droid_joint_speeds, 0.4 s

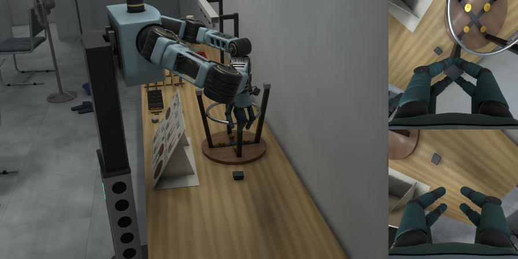R joints 64 68 -85 129 -109 84 -45, 343 -236 296, -3 -4 -100, 31 -95 3, 25, tips 18 -21 131, 19 21 131, -19 21 131, -19 -21 131. L joints 69 7 -84 85 -111 91 109, 425 -52 305, 0 -1 -100, 84 54 0, 0, tips 20 6 128, 19 -6 129, -19 -4 129, -19 7 129. Torso joints 918. Base. Camera -217 -1565 1025, 25 85 -46, 95 -31 -5

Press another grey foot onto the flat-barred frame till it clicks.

[0.00, 0.00, 0.00, 0.02, -0.01, 0.00, 0.01, 0.77, 0.000, 0.000, 0.000, 0.000, 0.000, 0.000, 0.000, 0.000, 0.000, 0.000, 0.000, 0.000, 0.00, 0.01, 0.00, 0.03, 0.00, 0.01, 0.01, 0.95, 0.001, 0.084, 0.051, 0.000, -0.116, 0.093, 0.000, -0.114, 0.099, 0.000, 0.114, 0.094, 0.001, 0.000, 0.000, 0.000]
